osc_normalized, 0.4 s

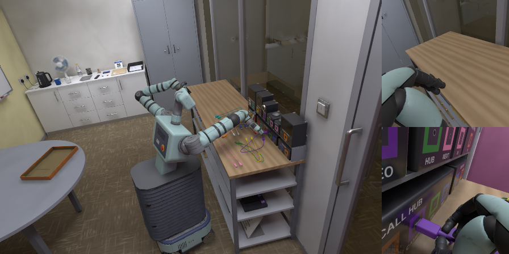R 715 -170 26, 52 -25 -82, -28 -95 12, 0, tips 14 29 91, 15 48 92, 5 36 62. L 428 404 252, 46 -25 -85, -48 -88 0, 81, tips 13 10 103, 18 -89 104, 3 -90 105. Base. Camera -328 -1341 1013, 33 81 -49, 88 -45 -13

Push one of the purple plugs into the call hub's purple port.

[0.018, -0.006, 0.005, 0.000, 0.000, 0.000, 0.99, 0.008, 0.058, -0.033, 0.015, -0.061, -0.029, 0.000, 0.000, -0.025, 0.000, 0.000, 0.000, 0.000, 0.000, 0.000, -1.00, 0.000, 0.000, 0.000, 0.000, 0.000, 0.000, 0.000, 0.000, 0.000, 0.000, 0.000, 0.000]
